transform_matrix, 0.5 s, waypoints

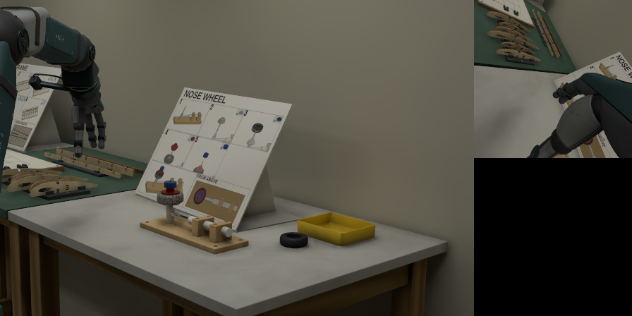R 564 368 1022, 0 0 -100, 82 57 0, 96, tips 15 -12 123, 21 106 124, 4 106 125. Base. Camera -444 -985 1314, 73 66 -18, 68 -74 2
matrix: -0.566 0.824 -0.002 0.564 0.824 0.566 0.002 0.368 0.003 0.000 -1.000 1.022; gripper: 0.096; thumb: 0.015 -0.012 0.123; index: 0.021 0.106 0.124; middle: 0.004 0.106 0.125
base: 0.000 0.000 0.000

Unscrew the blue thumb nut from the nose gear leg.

base: 0.031 -0.001 -0.053
